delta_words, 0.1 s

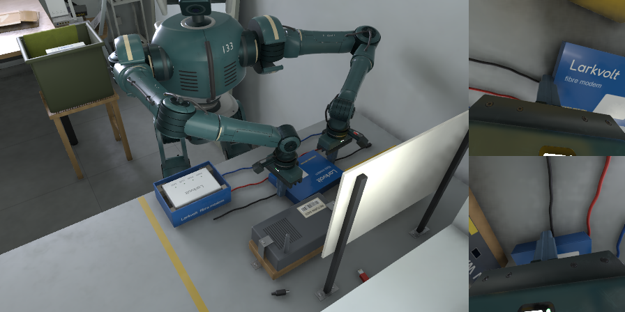R 132 836 765, 0 100 -1, -58 0 81, 0. L 307 832 893, 1 100 1, -81 1 -58, 0. Base. Camera 855, -1 67 74, 100 1 0

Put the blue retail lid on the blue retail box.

R right 1 up 24 away 1 tipaway 0 L left 1 up 25 near 1 tipaway 0 open 1
